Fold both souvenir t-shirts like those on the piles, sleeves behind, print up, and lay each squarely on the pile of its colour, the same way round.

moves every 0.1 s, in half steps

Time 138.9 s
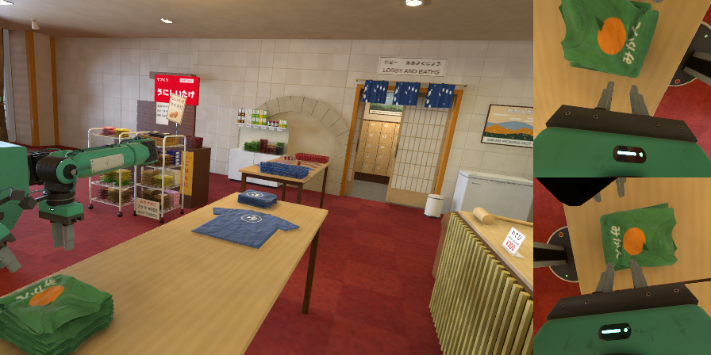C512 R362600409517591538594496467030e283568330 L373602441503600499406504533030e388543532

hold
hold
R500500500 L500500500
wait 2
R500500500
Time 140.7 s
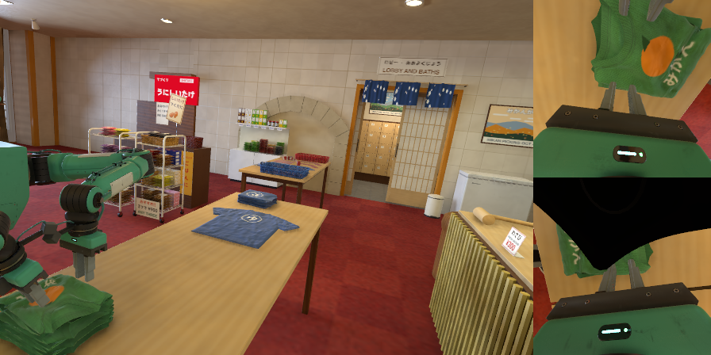C512 R386615400514591539594500467023e295575337 L396616428500600500406500533023e389553520

R528544487 L535542485
R522548491 L529544486
R511546495498502501500 L516542492
R503538501 L506538498
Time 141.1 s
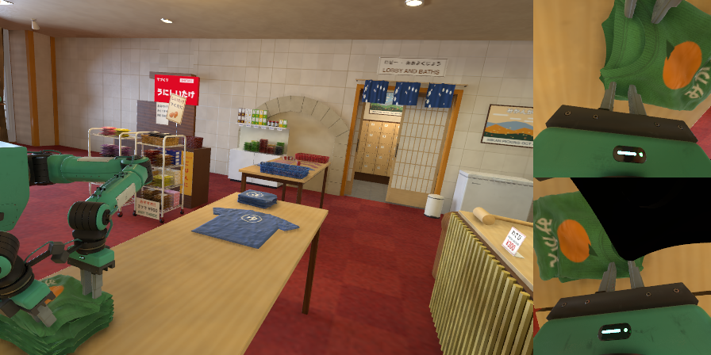C512 R390626398513591538594500466023e298580339 L402626425500600501406500533023e389559516

R499528503500500500497 L499530503
R499520503500500500496 L499520503498500501497
R503512505 L502510506500500500508
R510508508 L505504511500500500500
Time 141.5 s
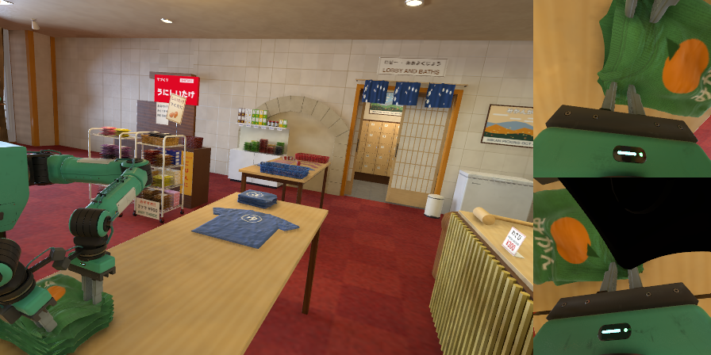C512 R391628399514591538594500466019e298582340 L402629426500600500406500533020e390562516

R514508510 L509502514
R517508513 L511502517
R519508514 L509502518
R516508514499500498503 L508502516e501496509
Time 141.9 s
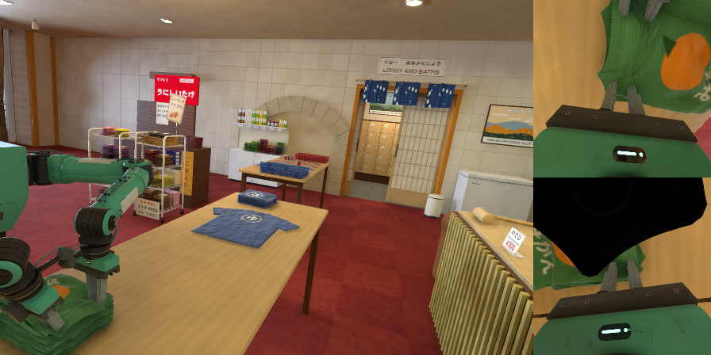C512 R394628401513591538594500466019e301582342 L403630428500600500406500533021e390562519

R510508508
hold
R500508504500500500497
hold
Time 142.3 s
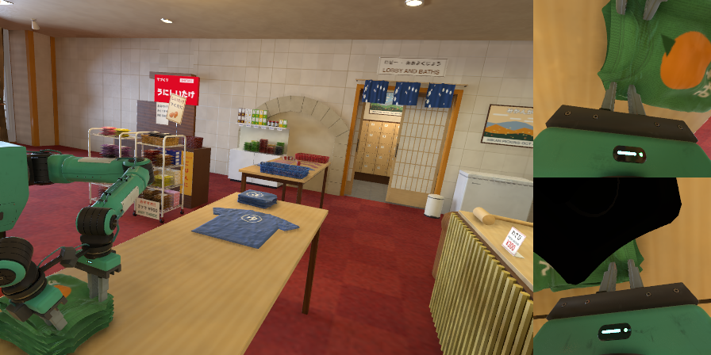C512 R394628401513591538594500466020e302581343 L404629429500600500406500533021e390561519

hold
hold
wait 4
R500494504 L502488503
R500476504 L500470504
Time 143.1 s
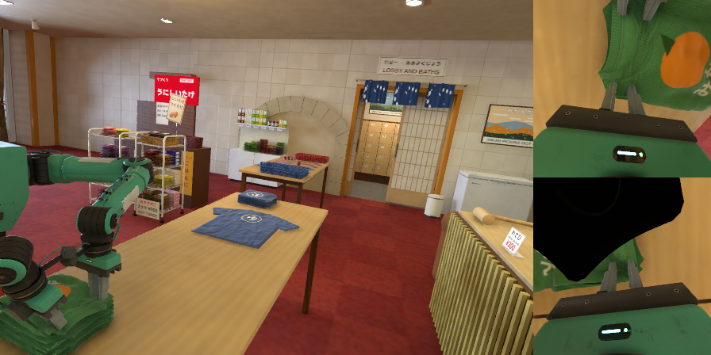C512 R395627401513592538594501466020e302581343 L404628429500600500406500533021e390561519

R498452504501500497503 L497450507
R491432501 L492432505
R478422499 L481420507e495458503
R469418500 L474420512
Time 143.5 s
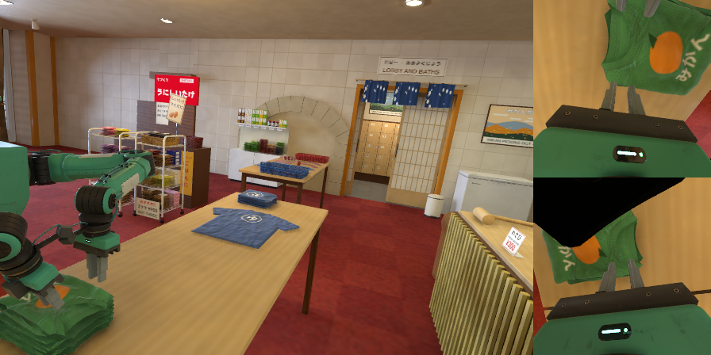C512 R392613401514591538594499466023e301576341 L402614430500600500406500533021e389554521

R460422504 L466424517
R455430507e480464484 L461430520
R458446508 L462446519
R465464508 L467466516
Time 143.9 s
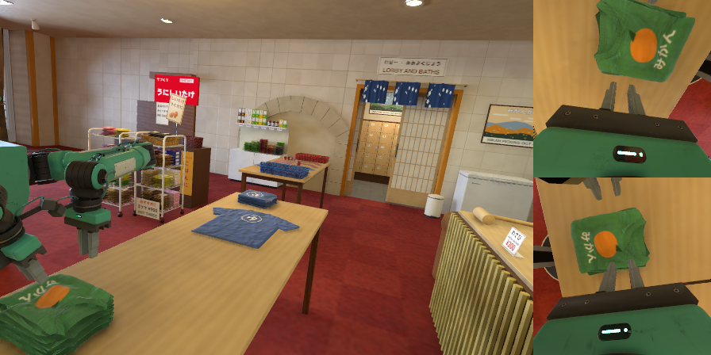C512 R383600402515591538594499466023e296568337 L394601434500600500406500533021e388546526

R478484507 L480484510
R492494503
hold
hold
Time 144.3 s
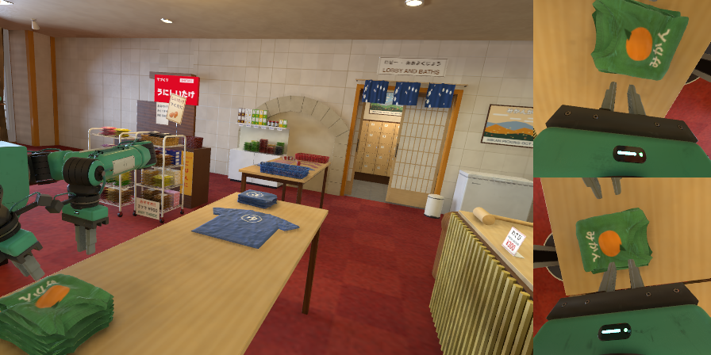C512 R382599402514591538594500466023e295568337 L393600434500600500406500533021e388545527

hold
B500503500
L498498501 B500507500
B500513500
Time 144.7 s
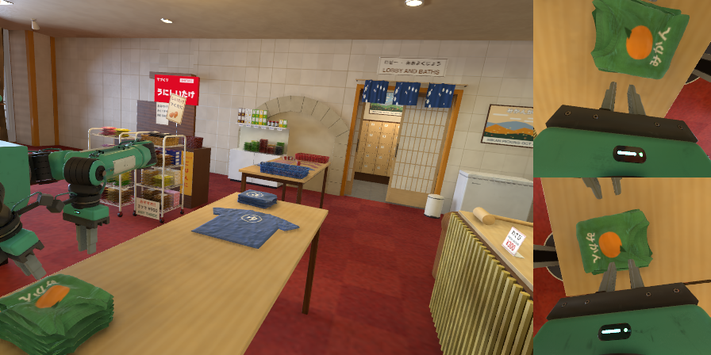C512 R382599404514591539594500466023e295568338 L393599436500600500406500533021e389545528

B500518501
R499498506498500501500 B500524501
B500529501
R499498503 B500534501
